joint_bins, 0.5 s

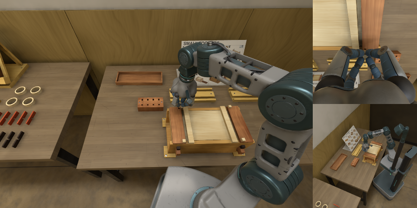R joints 33 -88 17 93 0 69 -13, 424 232 1007, 0 0 -100, 37 93 0, 13, tips 0 -15 156, 16 0 157, 0 17 156, -15 0 157. Torso joints 583. Base. Head 22 54. Camera 8 190 1546, 54 22 -81, 37 -93 0

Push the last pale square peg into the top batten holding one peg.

132 129 130 132 118 120 135 0 128 128 128 128 128 128 128 128 128 128 128 128 128 128 128 128 128 128
